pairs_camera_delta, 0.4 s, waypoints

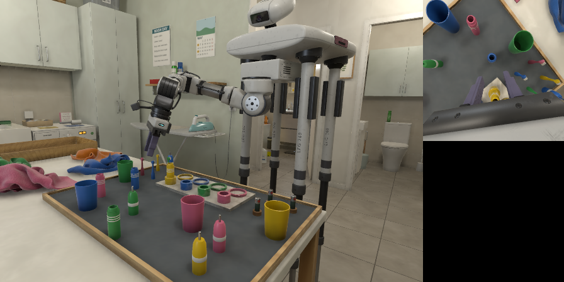R -217 33 856, -32 93 15, -39 -27 88, 43. Base. Camera 333, 2 -98 -17

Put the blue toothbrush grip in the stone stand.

position x=-24 y=+14 z=-3 rotation rx=+4.8 ry=-19.7 rz=-19.5 | base forward=+0 left=+0 turn_left=+0.0
